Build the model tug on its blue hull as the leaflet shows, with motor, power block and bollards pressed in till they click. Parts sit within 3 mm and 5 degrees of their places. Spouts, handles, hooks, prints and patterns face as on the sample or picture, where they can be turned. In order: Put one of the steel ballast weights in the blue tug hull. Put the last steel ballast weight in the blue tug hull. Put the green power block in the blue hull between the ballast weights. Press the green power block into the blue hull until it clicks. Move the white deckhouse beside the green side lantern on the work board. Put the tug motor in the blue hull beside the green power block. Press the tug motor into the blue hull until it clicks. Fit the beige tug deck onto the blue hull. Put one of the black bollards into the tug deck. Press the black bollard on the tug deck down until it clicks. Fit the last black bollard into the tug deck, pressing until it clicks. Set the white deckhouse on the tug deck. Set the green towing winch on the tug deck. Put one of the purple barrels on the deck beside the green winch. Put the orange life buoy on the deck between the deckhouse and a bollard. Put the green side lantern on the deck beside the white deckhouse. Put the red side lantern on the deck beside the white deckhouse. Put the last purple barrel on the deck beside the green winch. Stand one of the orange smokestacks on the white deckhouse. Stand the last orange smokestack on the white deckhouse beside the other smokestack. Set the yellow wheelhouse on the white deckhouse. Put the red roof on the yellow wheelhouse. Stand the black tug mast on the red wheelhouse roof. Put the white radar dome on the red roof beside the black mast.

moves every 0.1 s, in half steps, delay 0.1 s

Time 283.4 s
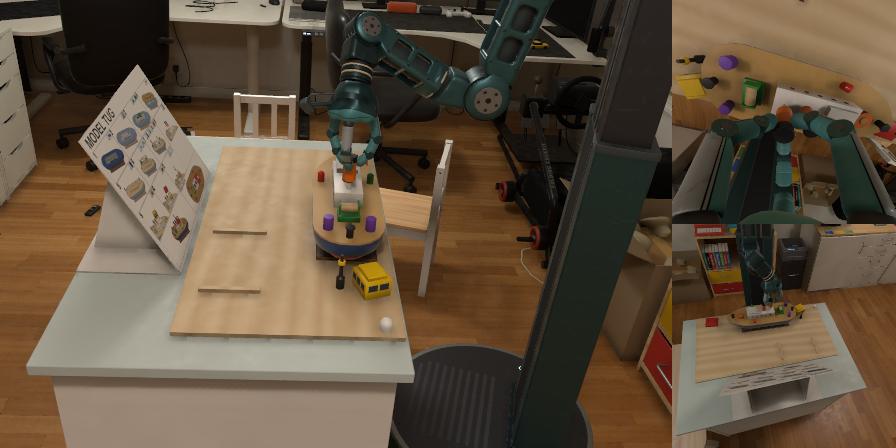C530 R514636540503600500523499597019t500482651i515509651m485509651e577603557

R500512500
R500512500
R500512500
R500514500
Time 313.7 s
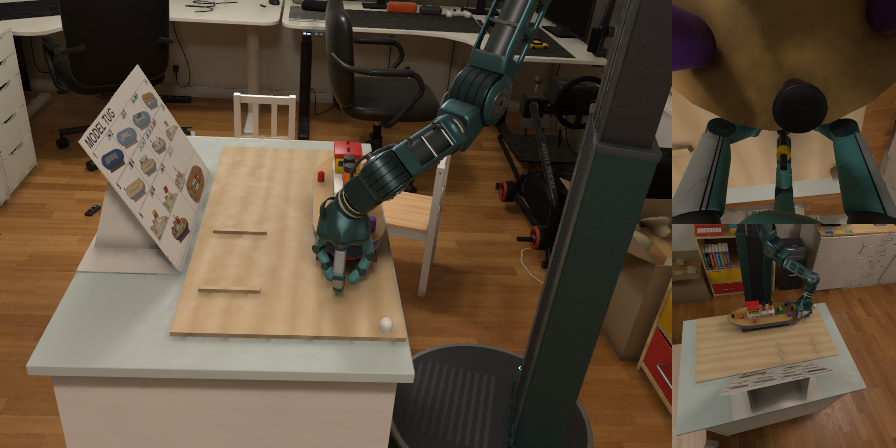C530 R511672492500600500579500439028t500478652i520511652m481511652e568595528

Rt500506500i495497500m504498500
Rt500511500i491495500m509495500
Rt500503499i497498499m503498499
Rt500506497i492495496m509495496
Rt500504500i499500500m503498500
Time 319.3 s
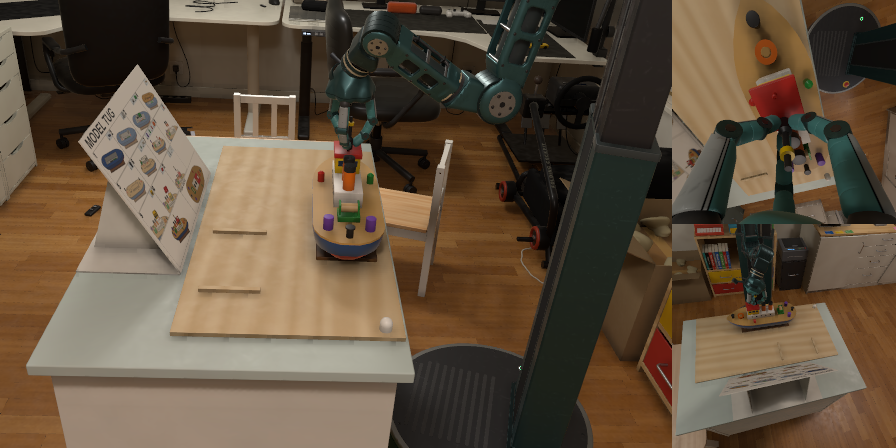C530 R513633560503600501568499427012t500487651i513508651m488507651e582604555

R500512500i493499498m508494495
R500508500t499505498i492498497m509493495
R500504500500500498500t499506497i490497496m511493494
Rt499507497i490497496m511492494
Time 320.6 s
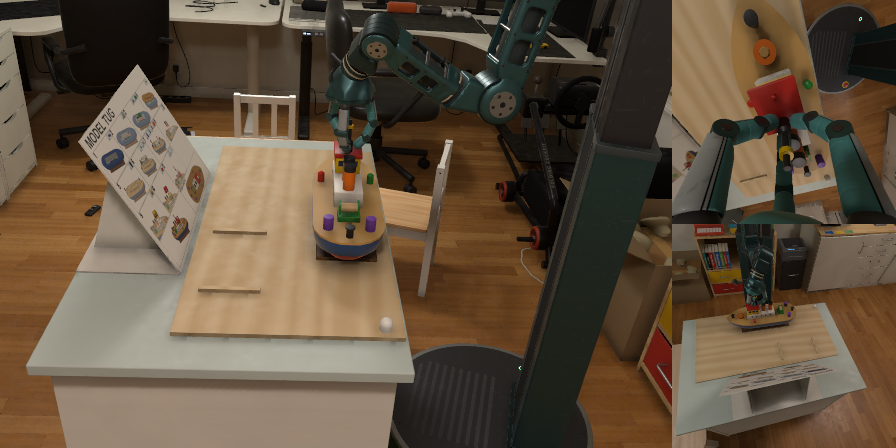C530 R513634560504600501568498427017t500484651i515509652m486508651e582604555

R500484500t500493501i506503500m494504500
R500468500t500493501m494504501
R500450500t500495501i504502500m495503501
R500436496i502501501
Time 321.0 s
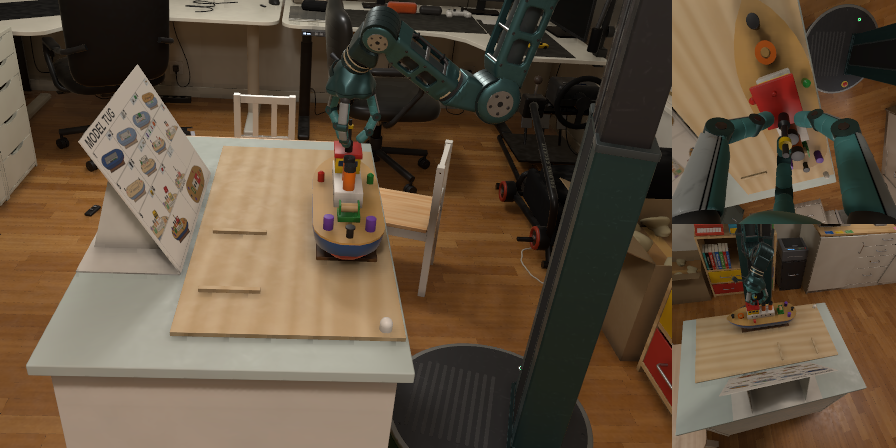C530 R513630560504600501568498427030t500477652i520512652m480511651e581604555

R499426490
R501432472500496500500
R501454448500492500500
R505486424500488500500
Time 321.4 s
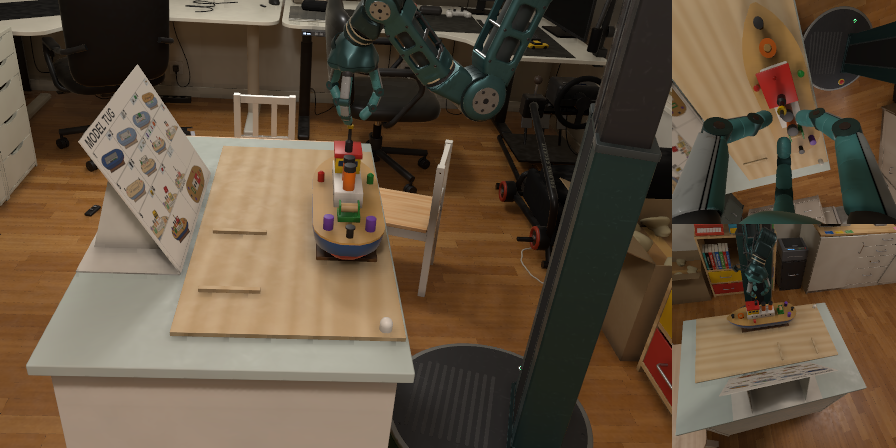C530 R513616556503600501570499428033t500475652i522513653m479512652e573602553

R510516407500484500500
R519538399500480500500
R525546398500478500500
R527548402498480502500
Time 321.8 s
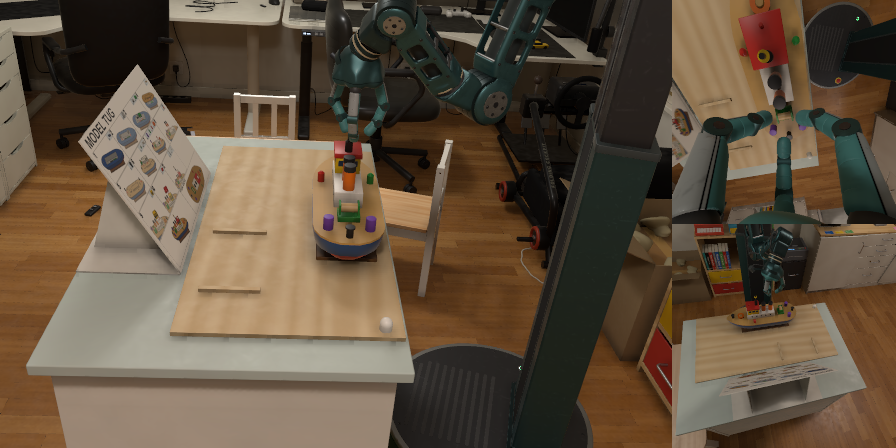C530 R516620537503600502578499437033t500475652i522513653m478512652e574602548

R525548404498480502500
R523548406498480502500
R521548401498480500500
R519550397498480500500
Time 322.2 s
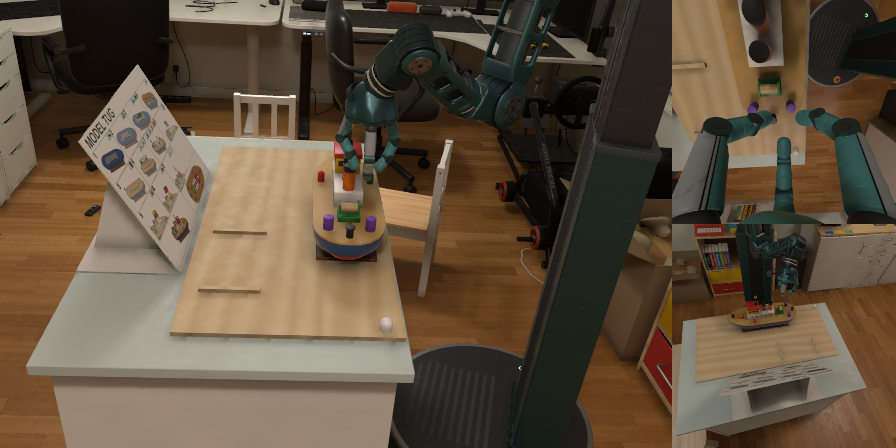C530 R521630517501600503586500449033t500475652i522513653m478512652e580603544

R518548395498478502500
R518550395496478502500
R517550397496478502500
R517548397498478500500
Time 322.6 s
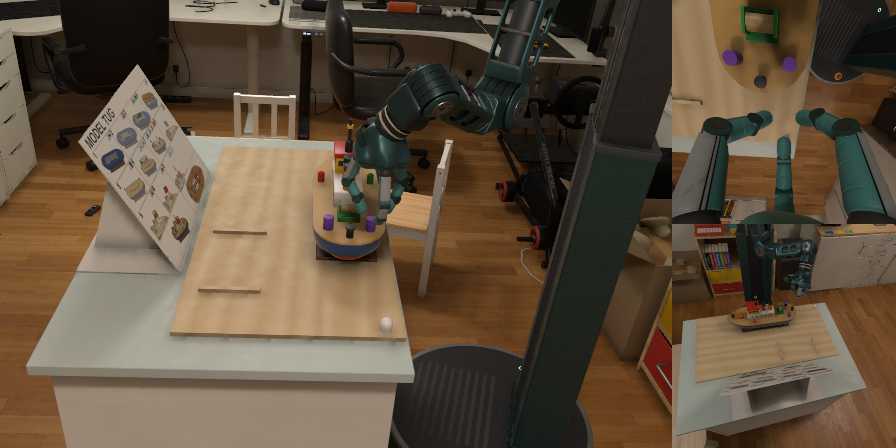C530 R525640495500600502593500463033t500475652i522513653m478512652e580602538

R517548397498480500500
R517552401498480500500
R516556407496482502500
R515558423496486502500
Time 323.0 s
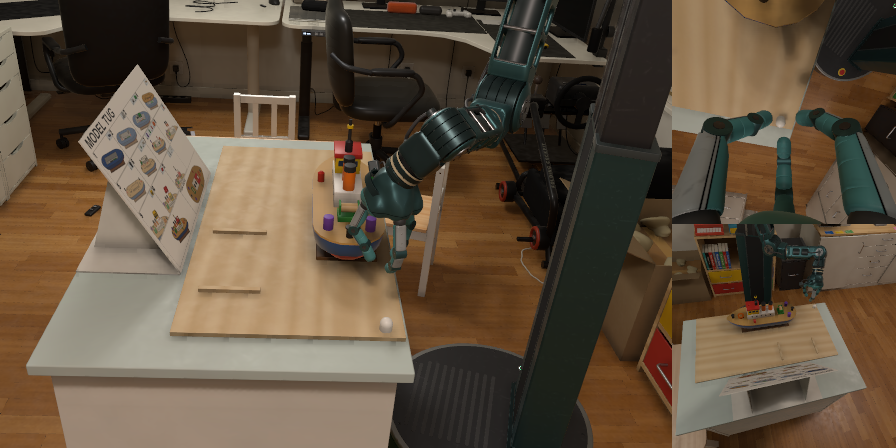C530 R528651475500600502597500477033t500475652i522513653m478512652e578598528

R511556447498492500500
R505550470498496500500
R501536486
R500522496
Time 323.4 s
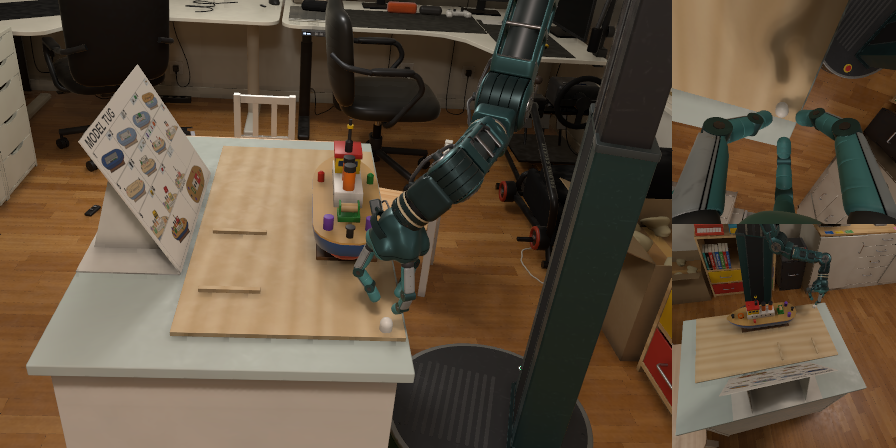C530 R530662464500600501598500482033t500475652i522512653m478512652e577594520

hold
hold
hold
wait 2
R498506500
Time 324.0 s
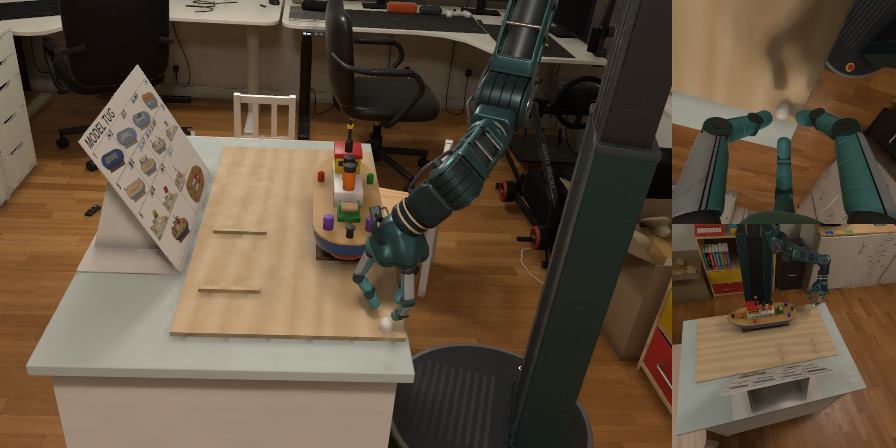C530 R530663464500600500598500482033t500475652i522512653m478512652e577594519

R498514500
R498524500
R498532500
R498536500
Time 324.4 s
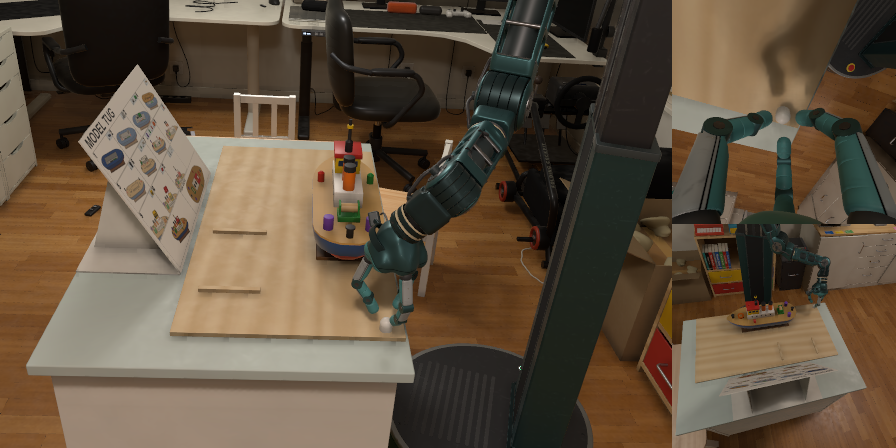C530 R530667464500600500598500482033t500475652i522512653m478512652e576594519

R500532500
R500524500
R500514500
R500506500
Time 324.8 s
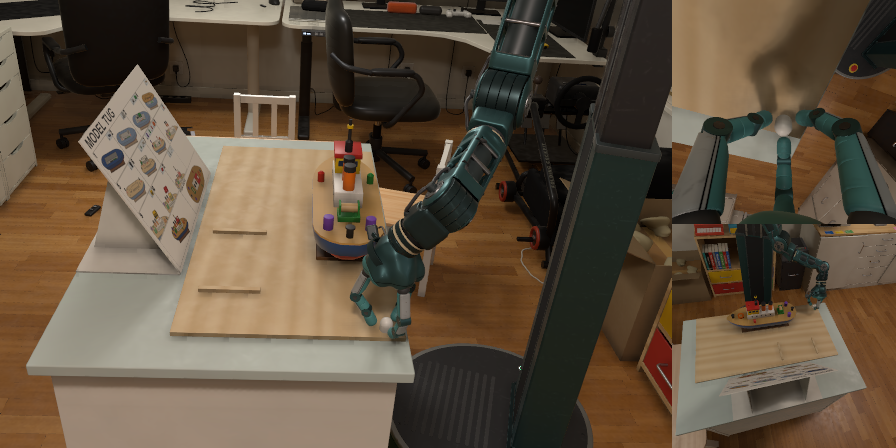C530 R530673464500600500598500482033t500475652i522512653m478512652e575592516

hold
hold
Rt500504501i495497500m504498501
Rt500510501i491495500m509495501
Rt500502499i496497498m503499499
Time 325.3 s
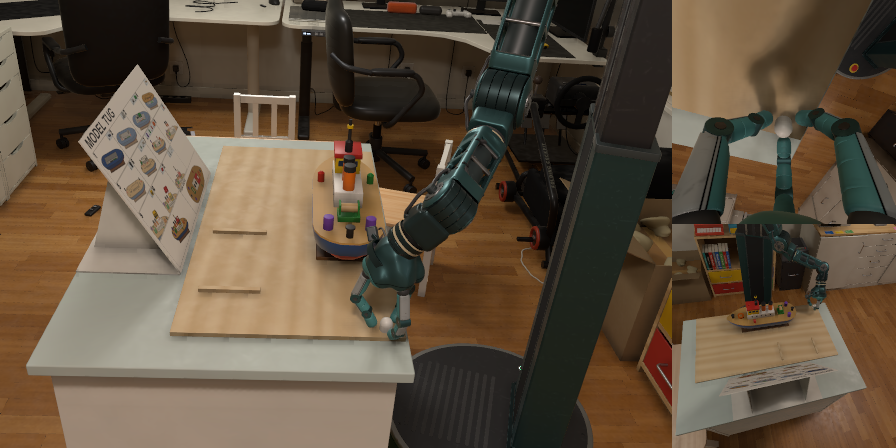C530 R530673464500600500598500482030t500477653i521512653m480512653e575592516

Rt500506497i491495496m507496496
Rt500506498i491495497m507496497
Rm507496498
Ri493496498
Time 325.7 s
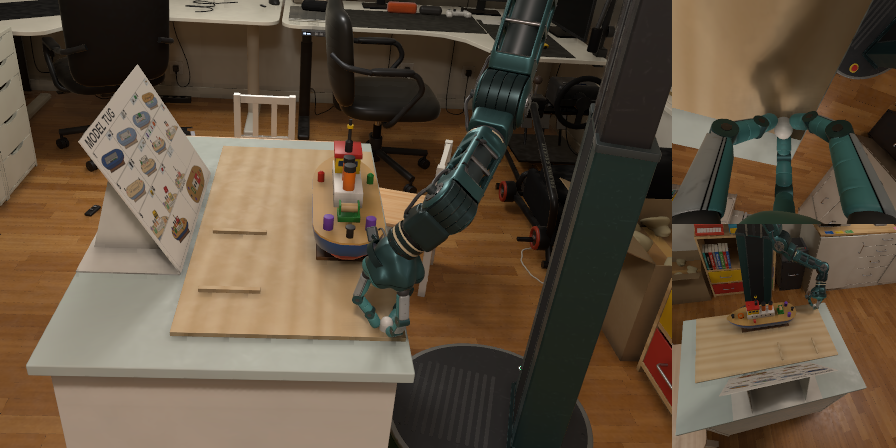C530 R530674464500600500598500482018t500483652i514508652m485509652e575592516

hold
hold
R500490500
R500474500
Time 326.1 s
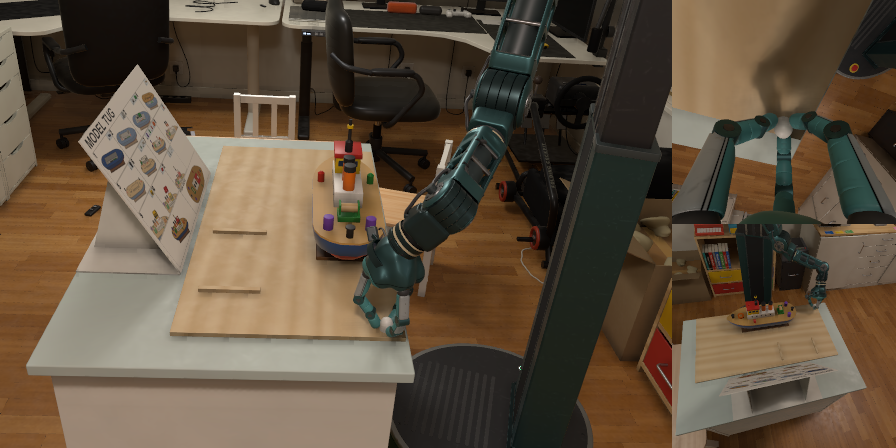C530 R530673464500600500598500482017t500483653i514508653m485509652e575592516

R500450500
R500428500502498500500
R502406500
R500390500500498500500
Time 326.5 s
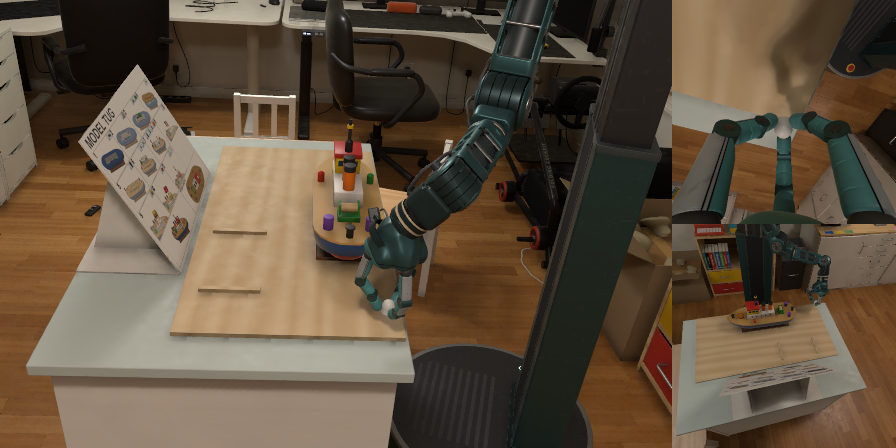C530 R530662464500600500599500483017t500483653i514508653m485509652e576594519

R500386500498496500500
R500386500
R500386500500496500500
R498384504498496502500
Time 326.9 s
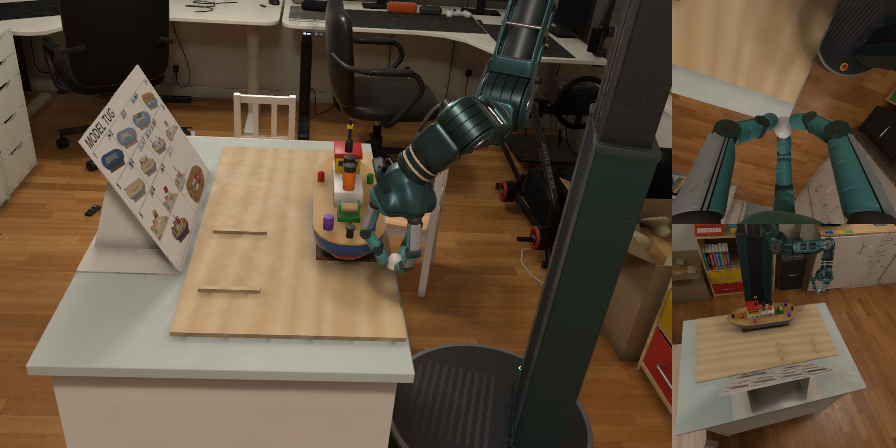C530 R530638464499600499599501485017t500483653i514508653m485509652e577595520

R496392522498500502500
R494404544498504502500
R490428571498510502500
R485456595498514504500
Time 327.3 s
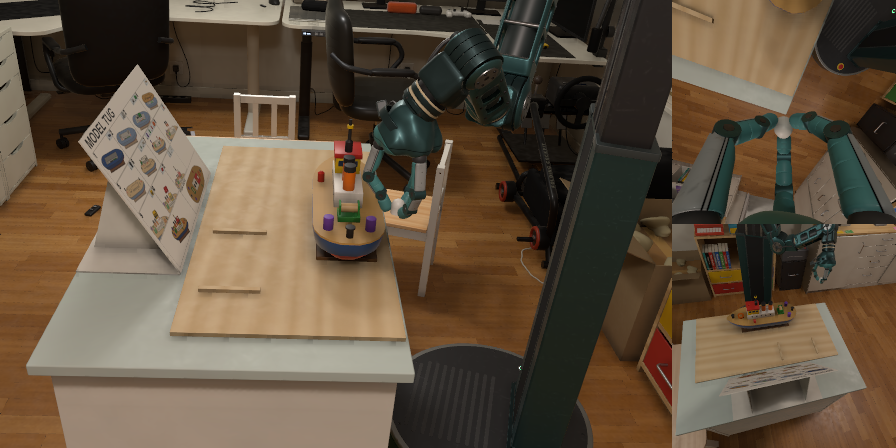C530 R529617470497600497599502484017t500483653i514508653m485509652e575593519

R482480609498520504500
R482496615498522504500
R482502613498524504500
R484502613498526504500
